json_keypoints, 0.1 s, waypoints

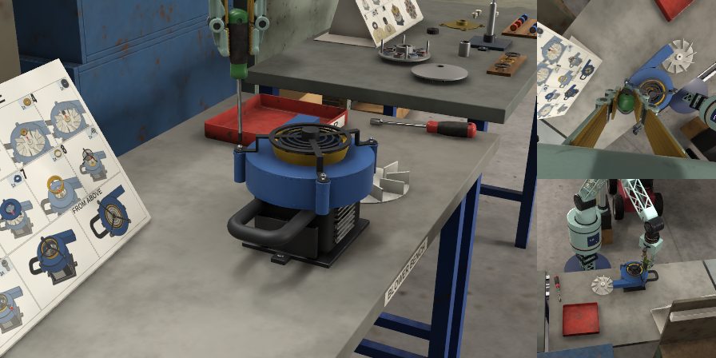R 831 -49 324, 0 0 -100, -98 -18 0, 30. Base. Camera 817 1106 603, -3 -92 -40, -100 3 0
{"arm": {"points": [831.2, -49.1, 443.8, 855.3, -44.5, 323.7, 806.0, -53.5, 324.0]}, "base": [0.0, 0.0, 0.000]}

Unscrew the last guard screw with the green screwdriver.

{"arm": {"points": [831.1, -49.9, 442.2, 840.7, -49.9, 322.2, 820.6, -49.2, 322.2]}, "base": [0.1, -0.3, 0.000]}
